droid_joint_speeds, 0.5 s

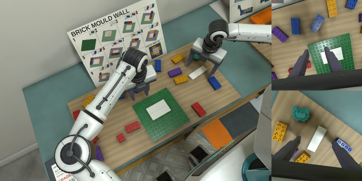R joints 87 57 -88 105 -92 90 -60, 450 -282 56, 0 0 -100, -95 -31 0, 102. L joints 97 17 -90 84 97 -93 54, 484 44 121, 0 -1 -100, -22 -98 1, 50. Torso joints 321. Base. Camera 206 196 834, 39 -19 -90, -56 -83 -6

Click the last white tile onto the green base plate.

[0.03, 0.00, -0.01, 0.00, 0.02, 0.01, -0.71, 0.20, -0.11, -0.12, -0.10, -0.78, -0.07, 0.09, -0.91, 0.65, -0.003, 0.000, 0.000, 0.000]
